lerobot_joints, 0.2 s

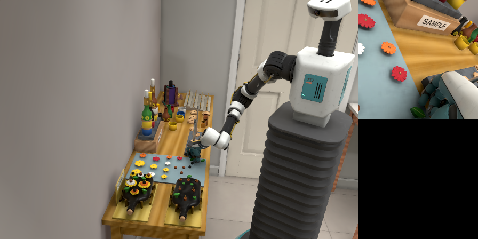R joints -34 34 102 0 -88 129, 141 -504 -4, 1 0 -100, -41 -91 0, 11, tips 18 28 107, 18 66 107, 6 44 75, -10 40 66, -21 39 60. Torso joints 426. Base. Camera 1440 233 977, -75 -48 -45, -55 83 4
{"j1.pos": -33.8, "j2.pos": 34.5, "j3.pos": 102.4, "j4.pos": -0.4, "j5.pos": -88.1, "j6.pos": 128.9, "grip.pos": 12, "thumb_x.pos": 17.8, "thumb_y.pos": 28.4, "thumb_z.pos": 106.5, "index_x.pos": 17.6, "index_y.pos": 65.6, "index_z.pos": 107.5, "middle_x.pos": 5.8, "middle_y.pos": 43.6, "middle_z.pos": 74.5, "ring_x.pos": -9.6, "ring_y.pos": 40.0, "ring_z.pos": 65.7, "little_x.pos": -21.0, "little_y.pos": 38.9, "little_z.pos": 59.5, "t1.pos": 425.7, "forward.pos": 0.0, "left.pos": 0.0, "turn_left.pos": 0.0}

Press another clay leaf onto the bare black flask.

{"j1.pos": -33.8, "j2.pos": 34.3, "j3.pos": 102.2, "j4.pos": -0.4, "j5.pos": -87.9, "j6.pos": 128.8, "grip.pos": 7, "thumb_x.pos": 17.8, "thumb_y.pos": 33.4, "thumb_z.pos": 106.5, "index_x.pos": 17.7, "index_y.pos": 60.6, "index_z.pos": 107.5, "middle_x.pos": 5.8, "middle_y.pos": 43.7, "middle_z.pos": 74.8, "ring_x.pos": -9.8, "ring_y.pos": 40.1, "ring_z.pos": 64.9, "little_x.pos": -20.7, "little_y.pos": 38.8, "little_z.pos": 59.6, "t1.pos": 425.7, "forward.pos": 0.0, "left.pos": 0.0, "turn_left.pos": 0.0}
